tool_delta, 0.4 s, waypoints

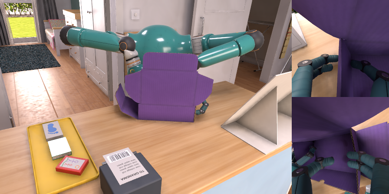R 18 399 841, 38 90 -22, -90 42 13, 28, tips 0 -22 129, 12 22 132, -12 23 132. L 208 447 794, -4 75 -66, -100 0 6, 31, tips 0 31 130, 12 -11 130, -12 -24 129. Base. Camera 1269, 1 42 91, 100 -3 0

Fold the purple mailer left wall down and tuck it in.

R500503506501499500505t500500500i500508504m500500501 L494498507500501500469t500481492i500519492m500512496 B500500499
